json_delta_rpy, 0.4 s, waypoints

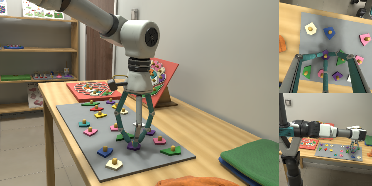R 515 -554 811, 0 0 -100, 38 92 0, 22, tips 0 -17 200, 15 9 199, -15 9 199. Base. Camera 193 -1096 1125, 50 82 -26, 86 -50 6

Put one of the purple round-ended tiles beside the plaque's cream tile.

{"arm": {"position": {"x": 0.1, "y": 0.0, "z": -2.2}, "rotation": {"roll": 0.0, "pitch": -0.1, "yaw": 0.0}, "grip": 0.10, "thumb": {"thumb_x": 0.0, "thumb_y": 4.5, "thumb_z": 0.0}, "index": {"index_x": -3.0, "index_y": -1.5, "index_z": 0.0}, "middle": {"middle_x": 3.0, "middle_y": -1.5, "middle_z": 0.0}}, "base": {"forward": 0.0, "left": 0.4, "turn_left": 0.0}}
